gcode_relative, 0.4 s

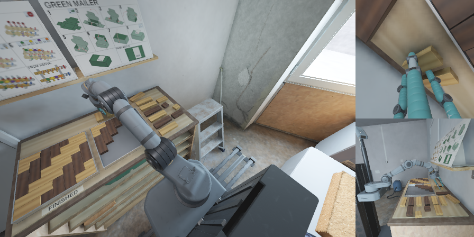R 821 142 42, 45 0 -89, -89 0 -45, 53. Base. Camera 2 120 659, 52 -41 -75, -62 -79 0

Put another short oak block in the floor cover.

G91 G1 X-6.6 Y-6.8 Z37.1 A0.0 B0.0 C2.2 S41.9
